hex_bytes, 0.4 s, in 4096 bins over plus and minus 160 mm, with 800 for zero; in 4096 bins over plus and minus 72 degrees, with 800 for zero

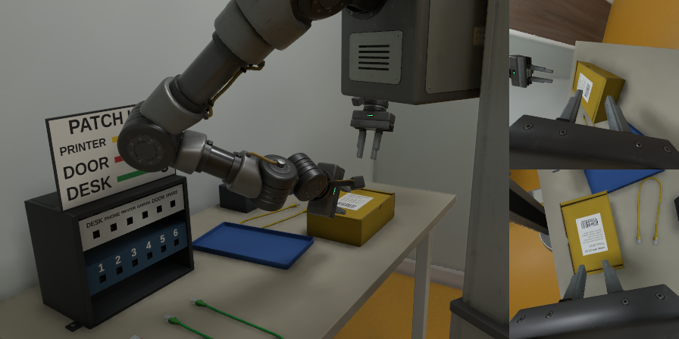R 302 318 1257, -22 93 -30, -81 0 59, 30. L 189 362 1011, 51 50 70, -29 87 -40, 42. Base. Camera 501, -1 27 96, 100 4 0

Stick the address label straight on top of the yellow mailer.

done
